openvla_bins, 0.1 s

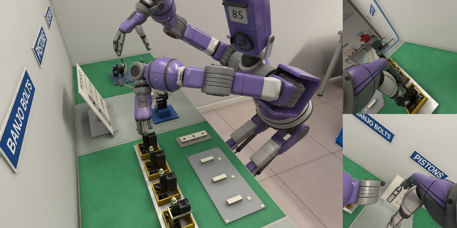R -146 -249 866, 4 80 59, -94 24 -26, 96, tips 15 -12 123, 21 106 124, 4 106 125, -13 107 122. L -109 63 861, 5 80 60, -10 -59 80, 7, tips 15 -35 125, 24 -55 125, 6 -59 125, -10 -40 66. Base. Camera 1491, -4 -80 -59

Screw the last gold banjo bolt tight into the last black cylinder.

128 128 128 128 128 128 255 128 128 128 128 128 128 128 128 128 128 128 128 128 128 128 131 164 155 0 128 125 127 128 130 127 128 129 127 128 128 127 128 128 128
